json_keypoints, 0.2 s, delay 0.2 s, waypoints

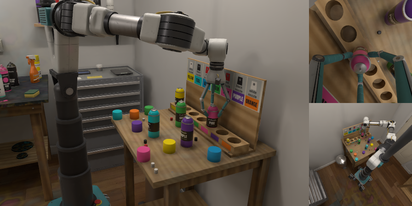R 530 -426 955, 0 0 -100, -31 95 0, 46, tips 0 -29 199, 24 14 199, -26 15 199. Base. Camera -273 -1122 1364, 54 78 -33, 82 -57 1
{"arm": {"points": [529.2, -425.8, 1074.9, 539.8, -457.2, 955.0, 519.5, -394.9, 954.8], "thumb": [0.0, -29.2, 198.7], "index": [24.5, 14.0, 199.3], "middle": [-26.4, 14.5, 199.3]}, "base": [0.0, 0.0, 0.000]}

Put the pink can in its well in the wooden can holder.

{"arm": {"points": [529.1, -426.5, 1074.5, 537.3, -449.8, 954.4, 522.0, -401.6, 954.6], "thumb": [0.0, -24.2, 197.7], "index": [17.5, 10.0, 197.3], "middle": [-19.4, 10.5, 197.3]}, "base": [-0.1, 0.3, 0.000]}
